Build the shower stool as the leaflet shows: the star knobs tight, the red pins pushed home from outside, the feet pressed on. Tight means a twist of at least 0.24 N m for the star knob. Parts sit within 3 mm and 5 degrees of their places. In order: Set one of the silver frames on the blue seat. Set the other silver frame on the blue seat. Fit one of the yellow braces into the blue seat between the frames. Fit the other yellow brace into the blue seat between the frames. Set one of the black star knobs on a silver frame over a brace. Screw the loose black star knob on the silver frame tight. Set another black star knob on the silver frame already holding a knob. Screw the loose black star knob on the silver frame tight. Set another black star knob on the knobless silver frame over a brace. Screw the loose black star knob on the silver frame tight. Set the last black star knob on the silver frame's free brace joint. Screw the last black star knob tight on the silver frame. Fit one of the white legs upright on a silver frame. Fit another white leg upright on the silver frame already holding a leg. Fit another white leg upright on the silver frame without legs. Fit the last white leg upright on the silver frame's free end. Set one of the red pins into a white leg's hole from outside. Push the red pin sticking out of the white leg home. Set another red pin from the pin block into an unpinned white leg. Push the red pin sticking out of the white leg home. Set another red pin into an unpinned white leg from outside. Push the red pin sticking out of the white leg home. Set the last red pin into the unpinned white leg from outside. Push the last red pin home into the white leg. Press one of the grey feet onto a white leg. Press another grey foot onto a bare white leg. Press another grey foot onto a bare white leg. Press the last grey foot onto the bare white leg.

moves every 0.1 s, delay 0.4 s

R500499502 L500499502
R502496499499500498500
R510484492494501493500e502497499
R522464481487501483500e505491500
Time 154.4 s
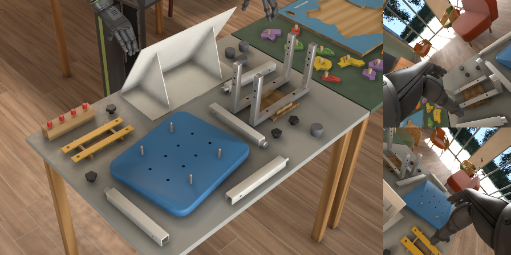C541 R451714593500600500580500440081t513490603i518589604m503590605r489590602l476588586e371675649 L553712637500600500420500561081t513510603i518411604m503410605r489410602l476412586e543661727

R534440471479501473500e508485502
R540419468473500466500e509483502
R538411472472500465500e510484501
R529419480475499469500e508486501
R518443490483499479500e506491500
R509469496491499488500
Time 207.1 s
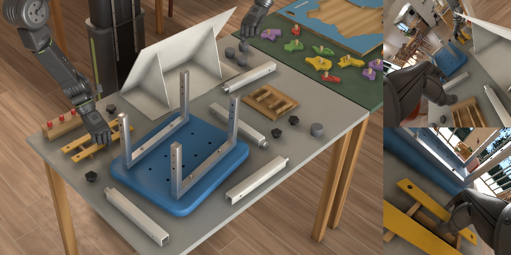C541 R432792571501600500568499427022t513515605i513561605m506537562r492534556l482532550e391679577 L548737639500600500561500579023t513485605i513436605m505464562r492466555l482467550e575653717

Rt500505500i501494500m499500501
Rt500502500i500498500
Rt500506498i500494498m500500499r500500499l500501499
Rt501511497i502490496m500500497r500500497l500500498
Ri502489497
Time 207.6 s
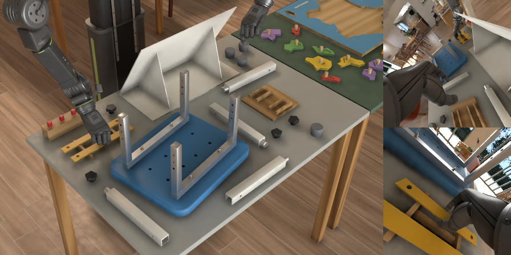C541 R432792571500600499568499427013t513521605i513555606m506537562r492534556l482532550e391679577 L548737639500600500561500579023t513485605i513436605m505464562r492466555l482467550e575653717

Rt501512497m500500497l501500498
Rm500500497r500500498l501500498
Ri501489497r500500498
R500494501m500500497r500500498l500500498e502495496
R501484501
R507473500500504500500m500500498r500500498l500500498
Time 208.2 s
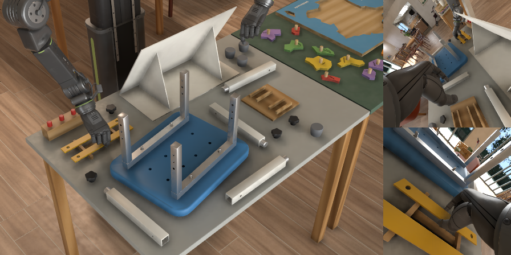C541 R432792571500600499568499427011t513522604i513554606m505537559r492534553l483533548e391679577 L548737639500600500561500579023t513485605i513436605m505464562r492466555l482467550e575653717

R517466500500510500500m500500498r500500498
R527465500500516500500
R534470500500520500500
R537474500500522500500m500501498r500501499l500501499
R538478500500523500500
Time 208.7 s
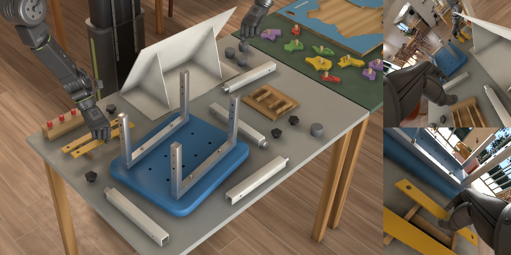C541 R433786570500600499567499425011t513522604i513554606m505537555r492534550l482533545e390675576 L548737639500600500561500579023t513485605i513436605m505464562r492466555l482467550e575653717

R537479500500523500500e526505491
R536480498500523500500
R536482496500523500500r499501499l500501499
R534485492500523500500
R532487489500523500500
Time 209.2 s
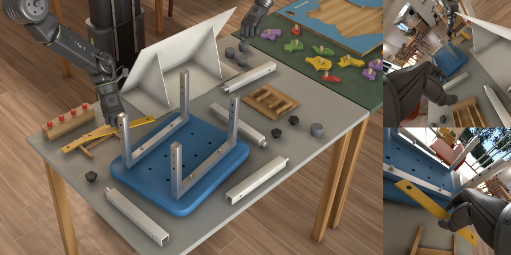C541 R448774570500600499541499409012t513522604i513554606m505538552r492534548l482534544e393672573 L548737639500600500561500579023t513485605i513436605m505464562r492466555l482467550e575653717

R530490486500523500500
R528492482500523500500
R526495479500523500500e532507498
R524498476500523500500e533507499
R522500473500523500500e533507500
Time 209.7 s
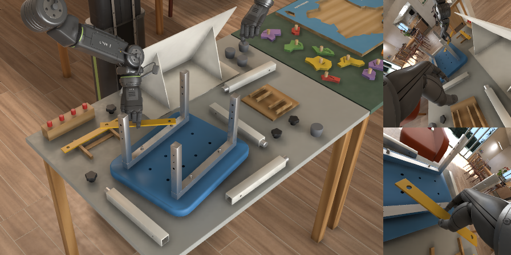C541 R463768567500600499508499400012t513522604i513554606m505538552r491535547l482535543e404676571 L548737639500600500561500579023t513485605i513436605m505464562r492466555l482467550e575653717

R520502471499524500500e534506501
R518504469499524500500e537503501
R518506468499523500500e542499501
R517508467500523500500e546498503
R516510469500521500500e547499506
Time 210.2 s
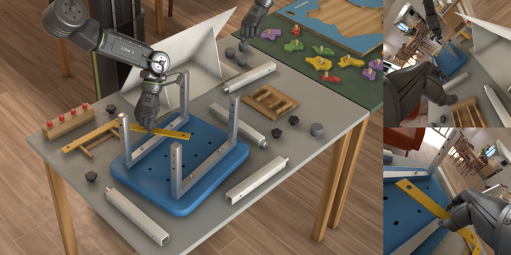C541 R474767557500600500474500403012t513522604i513554606m505538552r491535547l482535543e417679570 L548737639500600499561500579023t513485605i513436605m505464562r492466555l482467550e575653717

R514514473499518500500e544505512
R510517481499513500500
R505518490
R501515497
hold
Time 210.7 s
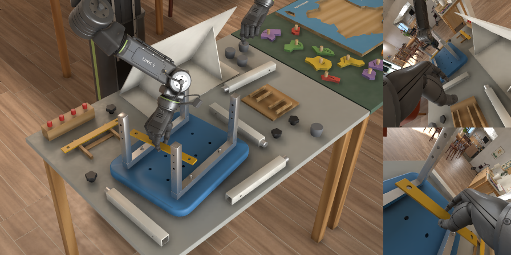C541 R481771544499600500443500418012t513522604i513554606m505538552r491535547l482535543e435679571 L548737639500600500561500579023t513485605i513436605m505464562r492466555l482467550e575653717

R498503501
hold
R499500501
hold
hold
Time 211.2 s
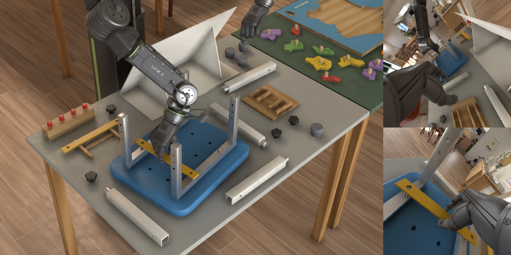C541 R483777540499600500436499423012t513522604i513554606m505538552r491535547l482535543e444684577 L548737639500600499561500579023t513485605i513436605m505464562r492466555l482467550e575653718

hold
R499501501498499500500
R498504502497497500500
R498506502t502510498r500501499
R498506502
R499506501499500500500
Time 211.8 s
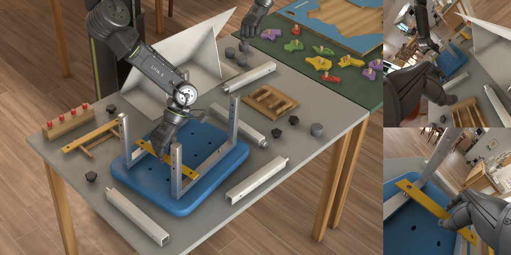C541 R483777540499600499437499423012t513522604i513554606m505538552r491535547l482535543e444684577 L548737639500600499561500579023t513485605i512436605m505464562r492466555l482467550e575653718

R499506500
R499506500
R499506501
R499499501
hold
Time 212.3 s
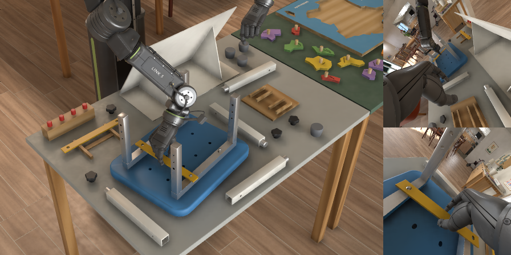C541 R483780540499600497438497421012t514521605i513553606m505538552r491536547l482535543e445686578 L548737639500600499561500579023t513485605i513436605m505464562r492466555l482467550e575653718

Rt500509498i501494498
hold
Ri501494498
Ri501493498
hold
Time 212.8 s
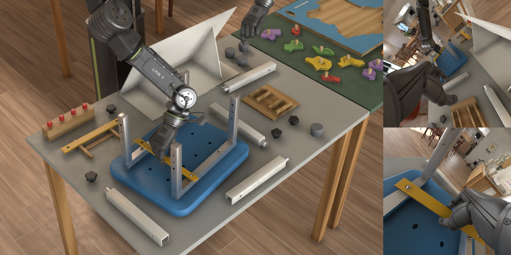C541 R483781540499600496438497421005t514526604i514548604m505538552r491536547l482535543e446687579 L548737639500600499561500579023t513485605i513436605m505464562r492466555l482467550e575653717

R499497500
R499495500
R499492501
R499491501
R499491501500500499500
R499492500
R499492501501500498500t501509498
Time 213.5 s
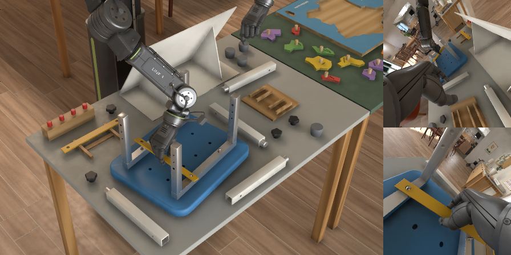C541 R483780540499600497438497421004t513526604i514548604m505538552r491536547l482535543e445686579 L548737639500600499561500579023t513485605i513436605m505464562r492466555l482467550e575653718

R498495501504500495500
R497498501508501491500t499505498i500497499
R497501501511501486500i500496499
R497503501513501483500i501495499
R497503501514502481500t500504499
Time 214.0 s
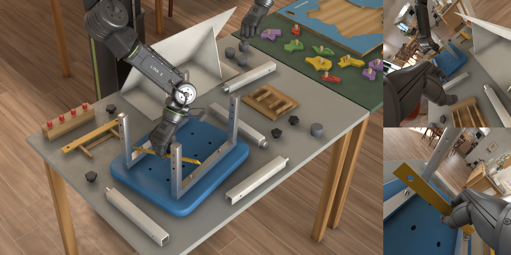C541 R483777540500600497438498421000t514532603i514543603m505538552r491536547l482535543e443684576 L548737639500600499561500579023t513485605i513436605m505464562r492466555l482467550e575653718

R497504501515502480500t501505499
R497503501514502481500t502506498m500500501e477498496
R497504501513501483500t502507498i501495498
R498503501509501488500
R498505501t502508498
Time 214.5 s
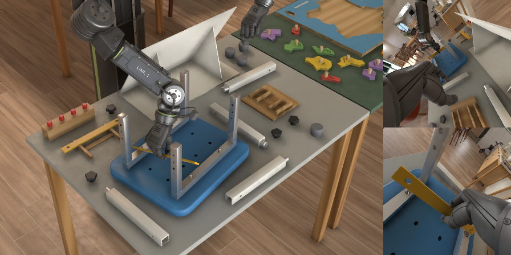C541 R483778541519597512439521424000t513532603i515542603m505538552r491536547l482535543e433682573 L548737639500600499561500579023t513485605i513436605m505464562r492466555l482467550e575653718

R499506501
R499507502500500499500t503508497
R500506502500500499500i500495498
R499498501500500500500
Rt503509497
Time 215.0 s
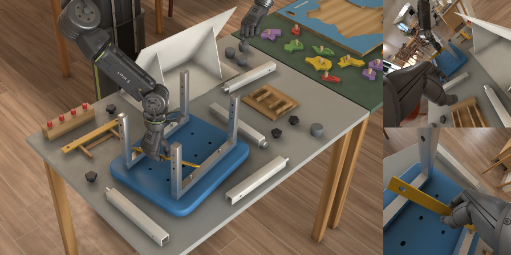C541 R483779541538588527444545430000t512531604i515542603m505538552r491536547l482535543e426682572 L548737639500600499561500579023t513485605i513436605m505464562r492466555l482467550e575653718

R500495501
R500498501
hold
hold
R500493501499501499500
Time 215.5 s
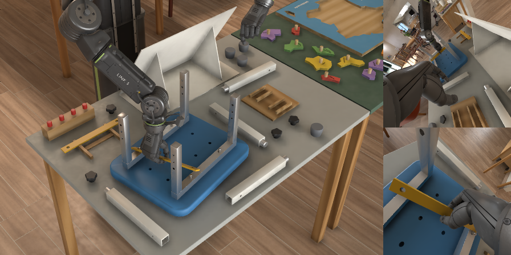C541 R483781541539588528445547431000t513530604i514542604m505538552r491536547l482535543e426683572 L548737639500600500561500579023t513485605i513436605m505464562r492466555l482467550e575653717

R499488501
R500485501500502500500
R501488502502504502500
R503494502504507506500
R506499504506510508500
R509502508505509507500
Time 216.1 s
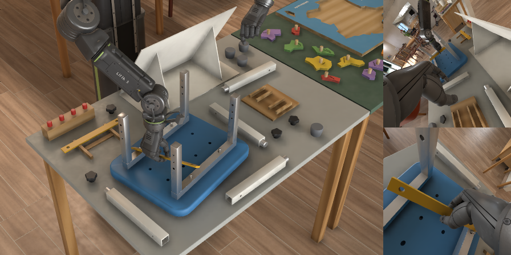C541 R483779541539588527445546431000t513531604i514542604m505538552r491536547l482535543e425682572 L548737639500600500561500579023t513485605i513436605m505464562r492466555l482467550e575653718

R511504512504507505500t504509497
R511505515502504503500
R511506516
R509507514
R507508511
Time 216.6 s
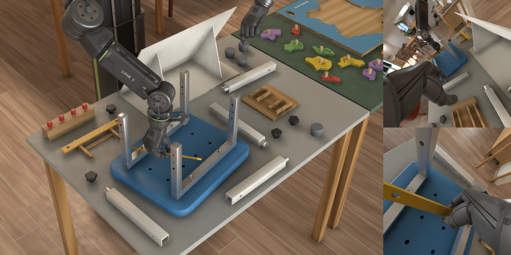C541 R484777542536589528435545439000t512531604i514542604m505538553r491536547l482535543e429682572 L548737639500600500561500579023t513485605i513436605m505464562r492466555l482467550e575653717

R503506506t507508498
hold
R500501502
hold
hold
